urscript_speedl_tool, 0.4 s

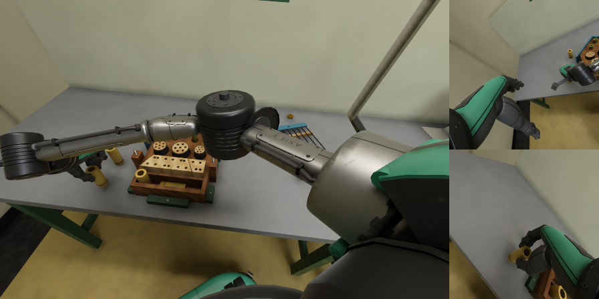R -347 429 288, 1 100 2, -23 -2 97, 23, tips 15 28 124, 23 65 125, 6 67 125, -10 43 56, -22 42 51. L -464 107 89, 0 100 0, 32 0 -95, 96, tips 15 12 123, 21 -106 124, 4 -106 125, -13 -107 122, -28 -104 102. Base. Head -28 43. Camera 504, 3 74 67, 100 -5 0

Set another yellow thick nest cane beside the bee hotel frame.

speedl(in_tool([-0.001, -0.001, 0.004, 0.00, 0.00, 0.00]), a=5) # right
rq_move(234) # right
set_thumb([0.000, 0.000, 0.000]) # right
set_index([0.000, 0.000, 0.000]) # right
set_middle([0.000, 0.000, 0.000]) # right
set_ring([0.000, 0.000, 0.000]) # right
set_little([0.000, 0.000, 0.000]) # right
speedl(in_tool([0.000, 0.000, 0.000, 0.00, 0.00, 0.00]), a=5) # left
rq_move(0) # left
set_thumb([0.000, 0.000, 0.000]) # left
set_index([0.000, 0.000, 0.000]) # left
set_middle([0.000, 0.000, 0.000]) # left
set_ring([0.000, 0.000, 0.000]) # left
set_little([0.000, 0.000, 0.000]) # left
set_base([0.000, 0.000, 0.000])
set_head([0.00, 0.00])
